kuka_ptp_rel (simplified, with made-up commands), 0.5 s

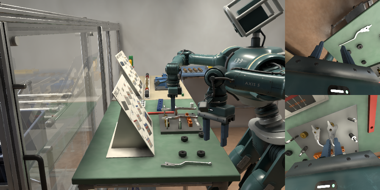R joints 94 43 -96 119 -89 85 80, 385 -144 79, 0 0 -100, -8 -100 0, 12. L joints 74 97 -66 127 97 -96 -110, 297 402 134, -1 0 -100, 63 -77 0, 56. Torso joints 372. Base. Camera 506 1224 493, 3 -97 -24, -100 -2 -4

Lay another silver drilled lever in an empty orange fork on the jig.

R: PTP_REL {A1 -0.76, A2 -0.13, A3 -0.37, A4 -0.38, A5 -0.60, A6 -0.56, A7 -0.81}
R: GRIP(0.0)
